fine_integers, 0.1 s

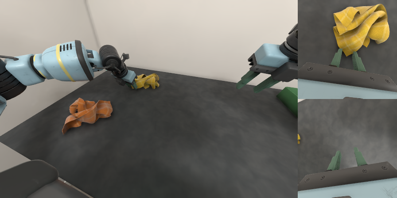R 613 -179 152, 34 8 -94, 2 -100 -8, 40. L 665 280 22, 50 -8 -86, -17 -99 0, 33. Base. Head 20 40. Camera 251 29 325, 72 26 -64, 34 -94 0
61300,-17904,15164,-30131,-132,-5287,4022,66460,27960,2250,29804,-2547,8063,3256,0,0,0,3515,6996

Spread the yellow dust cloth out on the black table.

61301,-17909,15158,-30130,-131,-5284,4022,66609,27978,1855,29799,-2538,8085,3256,1,-16,0,3510,6999
